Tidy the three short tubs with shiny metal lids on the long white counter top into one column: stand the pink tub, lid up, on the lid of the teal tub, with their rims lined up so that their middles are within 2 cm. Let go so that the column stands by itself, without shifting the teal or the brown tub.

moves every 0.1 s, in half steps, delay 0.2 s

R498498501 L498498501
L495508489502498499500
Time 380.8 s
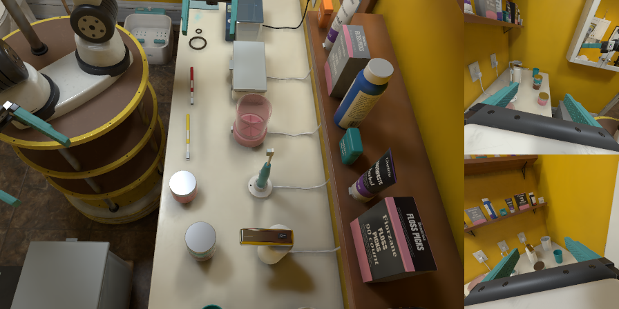C562 R429622304587525459457502410110e328569401 L492644413497534406400502504110e424569465

L488522470504496500500
L480538449510494502500
L475550434512494501500
R496500502 L473556424513492500500
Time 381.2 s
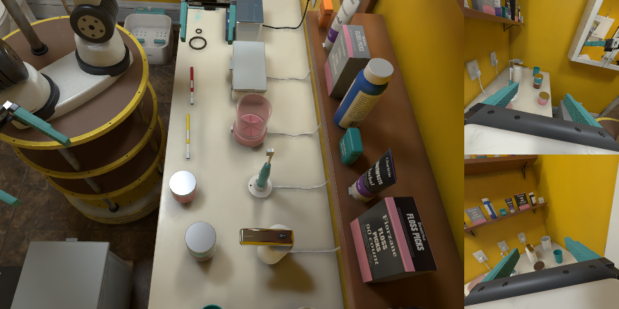C562 R429622304587525459457502410110e328569401 L490648408498536407400501502110e423569464

L472562422516490501500
L471564421516490501500
L473566420516490501500
L476568421516490501500
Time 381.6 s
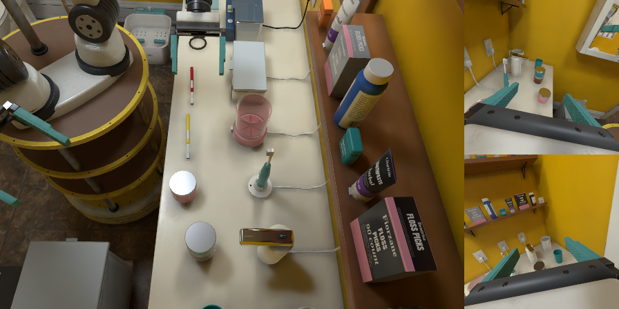C562 R429622304587525459457502410110e328569401 L485661391503546411400500497110e421568463

L476568421516490501500
L475570423514490502500
L476572425513490500500
L480572425515490499500
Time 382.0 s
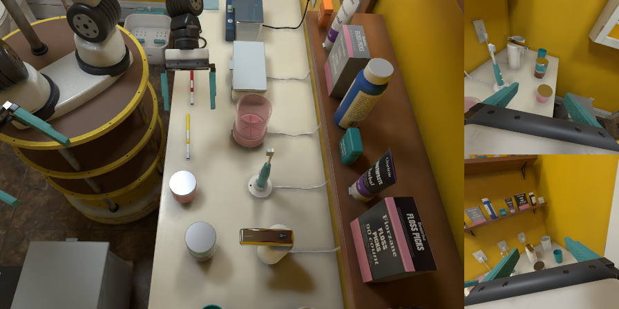C562 R429622304587525458457502410110e328569402 L480676373508556417401499490110e427569459

L481576427516490501500
L483576435514492502500
L487574444513492500500
L493564457511492499500
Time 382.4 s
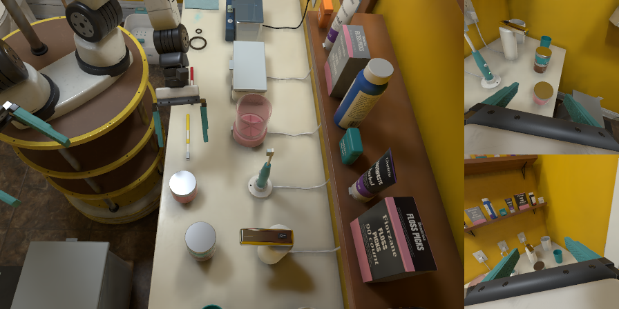C562 R429622304587525458457502410110e328569402 L476693356513565425402499483110e441573449

L498550472509494500500
L502530486
R499498503
hold
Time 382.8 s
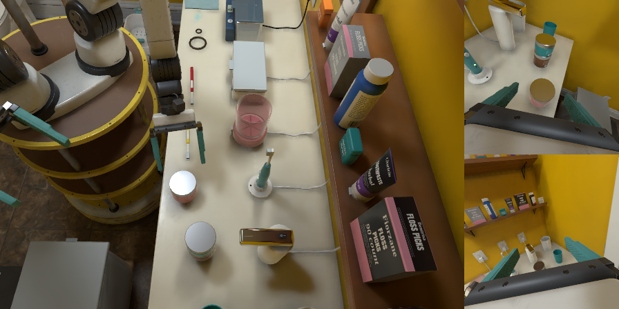C562 R429622304587525458457502410110e328569402 L475706348515570431402500478110e450579434

hold
L498500501
hold
L500502500
L499514494
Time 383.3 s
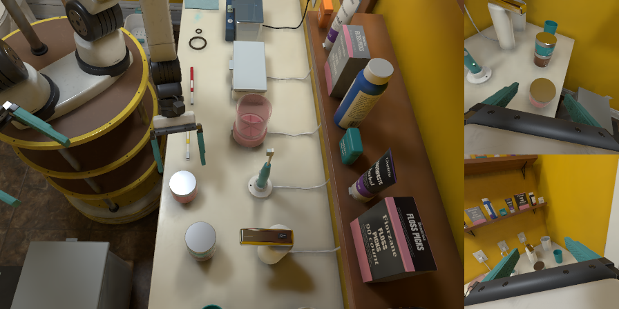C562 R429622304587525459457502410110e328569402 L475707348516570431402500478110e451580432

L499530485
L502542477
L502548472
L504550471
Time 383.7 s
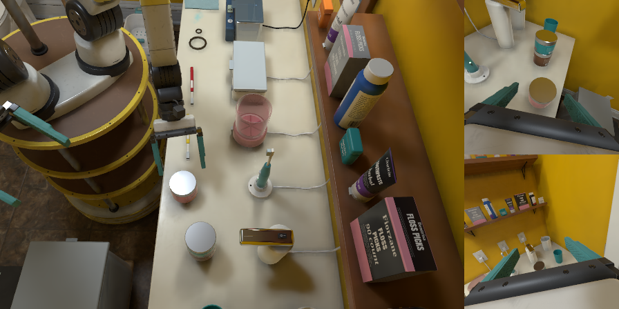C562 R429622304587525459457502410110e328569402 L475710346515570431402500478110e454582428

L504548471e515538438
L503542474
L503532479
L504524485
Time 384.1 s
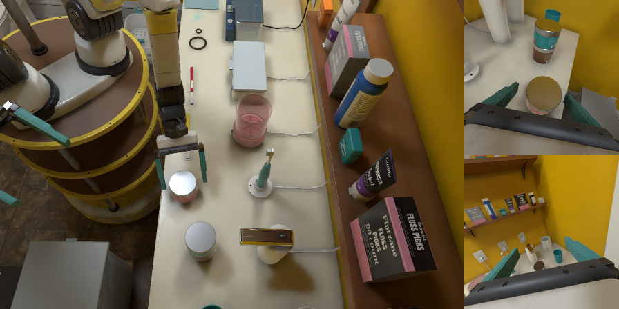C562 R429622304587525459457502410110e328569402 L477721339515570431402500478110e459590415

L500516491
L500508496
hold
hold
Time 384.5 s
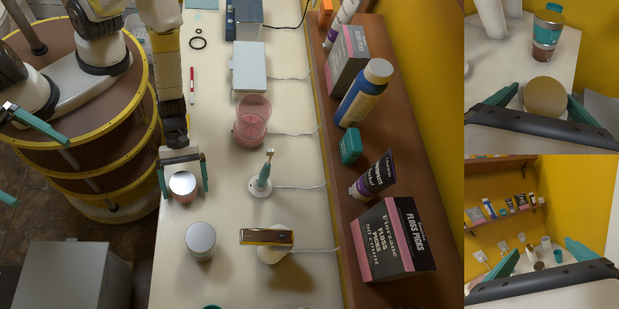C562 R429622304587525459457502410110e328569402 L477727335515570431402500478110e461596408

L499498503500500500460
L499498503500500500460
L499498503500500500460
L499498503500500500460
L499498503500500500460
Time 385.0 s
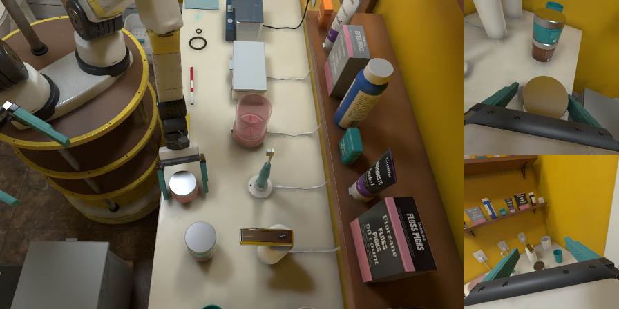C562 R429622304587525459457502410110e328569402 L477728335515570431402500478106e461596408

L498498501500500500490
L498498501500500500490
L498498501500500500490
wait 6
L499496503
hold
hold
L499494503
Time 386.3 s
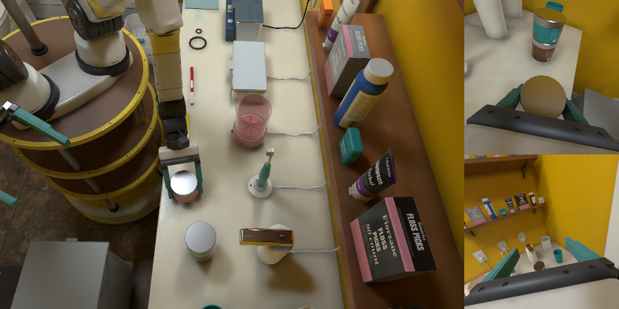C562 R429622304587525459457502410110e328569402 L477728335515571431402500478079e461596408

L499478503
L498460501
L498440501500498500500e463458529
L500422500e452448538
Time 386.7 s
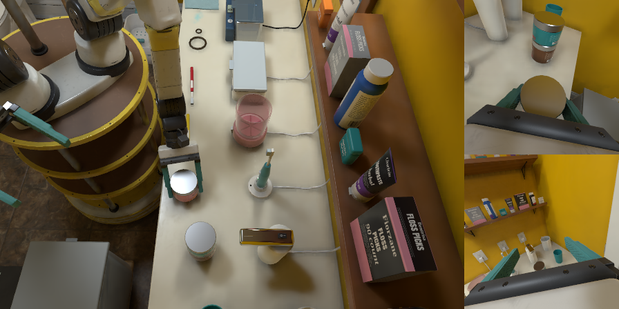C562 R429622304587525459457502410110e328569402 L477725335515571431402500478079e460594409

L501410497500496500500e454448553
L503404492500494500500
L507402481
L511408468500496500500
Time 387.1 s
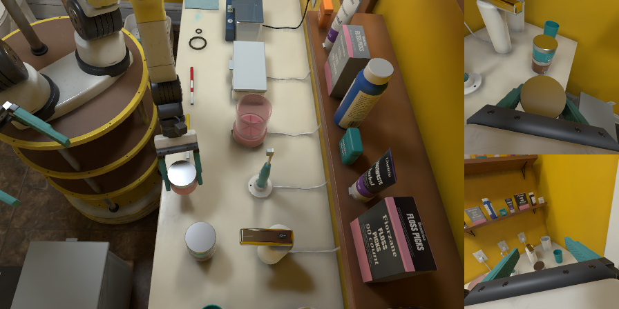C562 R429622304587525459457502410110e328569402 L478708334517571431403500476079e451584418

L521424450500494500500
L523438432
L529456420499496498500
L533472416499494498500
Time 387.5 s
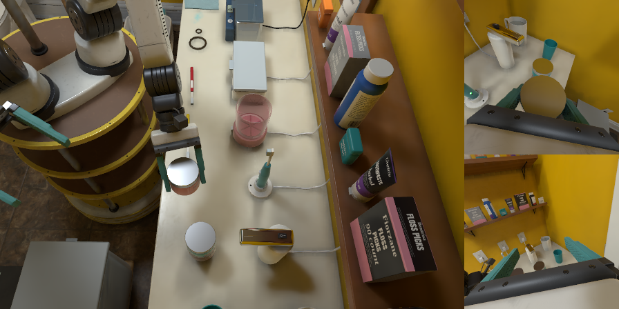C562 R429622304587525459457502410110e328569402 L481690325519571432404500472079e445577428

L531486412498494501500
L530496413498494501500
L526508424
L521516437499496498500
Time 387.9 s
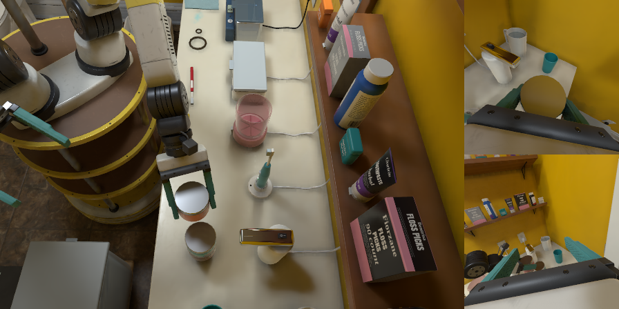C562 R429622304587525459457502410110e328569402 L489685306522571433405500468079e449582420

L517518457
L510518473
L505512491
hold
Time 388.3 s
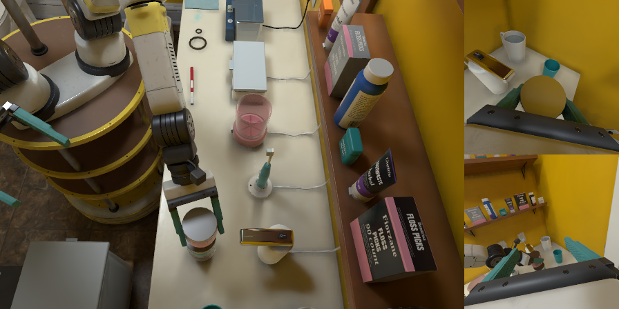C562 R429622304587525459457502410110e328569402 L494689293524571434406500466079e452590408

hold
hold
L496508502
L495518503
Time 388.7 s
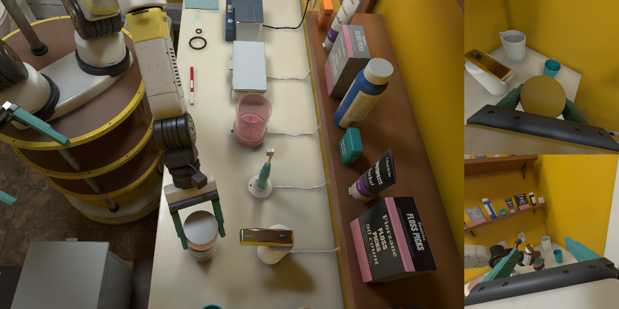C562 R429622304587525459457502410110e328569402 L494690292524571434406500466079e452591406

L495522504
L498520505
L497514504
L497510504
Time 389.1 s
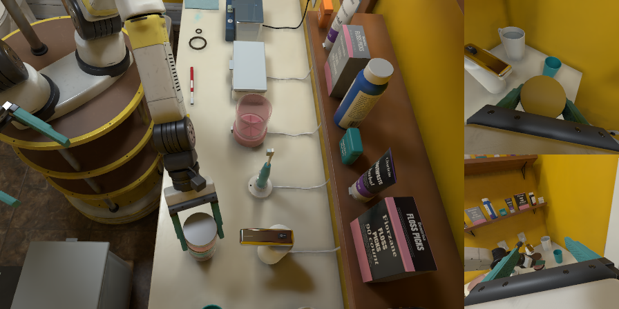C562 R429622304587525459457502410110e328569402 L493694293524571434406500466079e451592404

hold
L499500503
hold
hold
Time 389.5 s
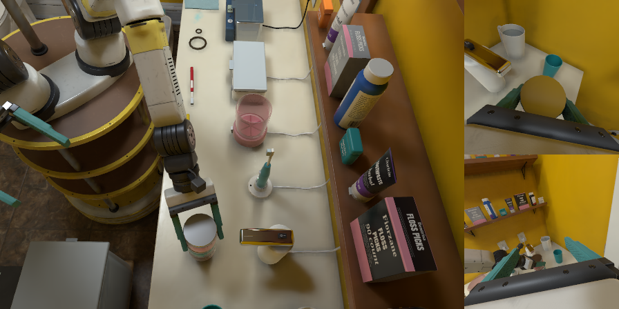C562 R429622304587525459457502410110e328569402 L493697293524571434406500466079e451593402

L499498503500500500531
hold
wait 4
L497492508
L494480516
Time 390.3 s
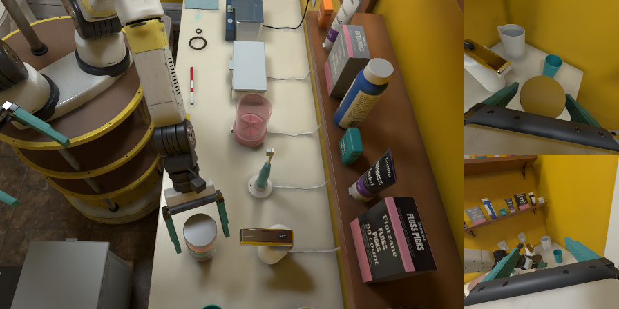C562 R429622304587525459457502410110e328569402 L493696293524571434406500466110e451593402

L492464526
L489450534
L486440540
L484430541
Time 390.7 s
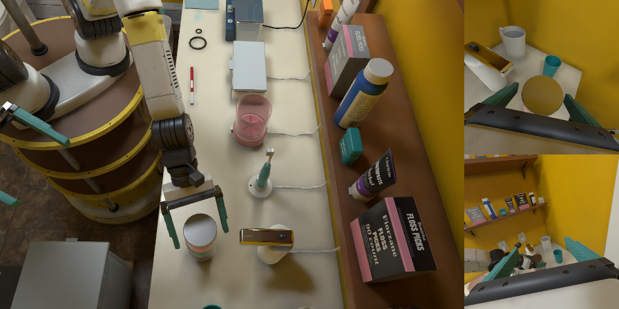C562 R429622304587525459457502410110e328569402 L492692295524571433406500466110e450590406

L488430539
L488436535
L489446527
L492458521
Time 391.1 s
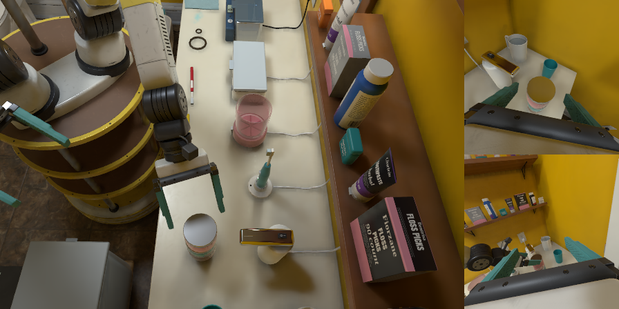C562 R429622304587525459457502410110e328569402 L489678304524571433406500466110e448582419

L495474513
L496488506
L499496503
hold
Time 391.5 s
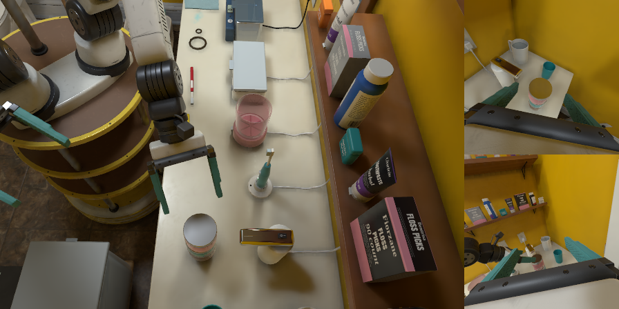C562 R429622304587525459457502410110e328569402 L488669308524571434406500466110e447579427

hold
hold
hold
hold
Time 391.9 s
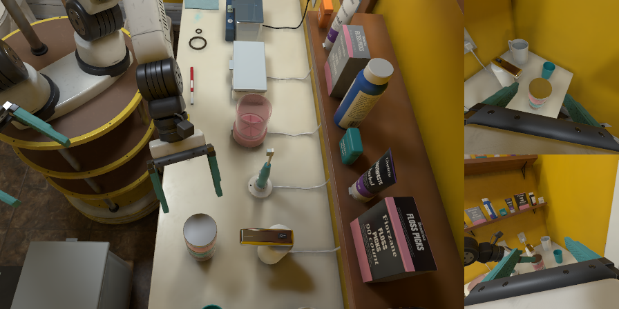C562 R429622304587525459457502410110e328569402 L488669309524571434406500466110e447579428

hold
hold
hold
hold
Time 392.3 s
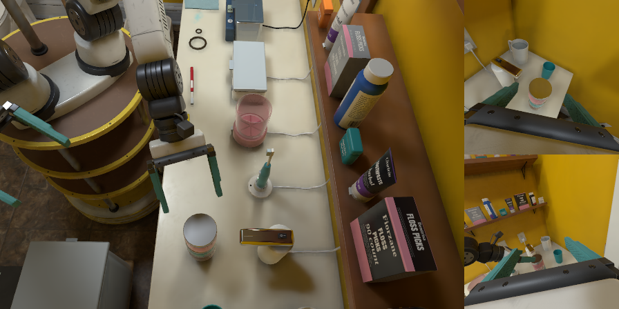C562 R429622304587525459457502410110e328569402 L488669309524571434406500466110e447579428

hold
hold
hold
hold
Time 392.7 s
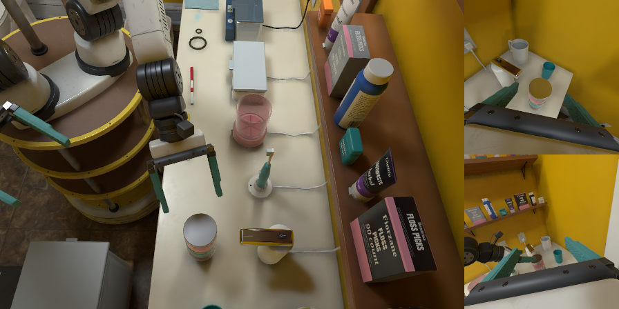C562 R429622304587525459457502410110e328569402 L488669308524571434406500466110e447579428

done
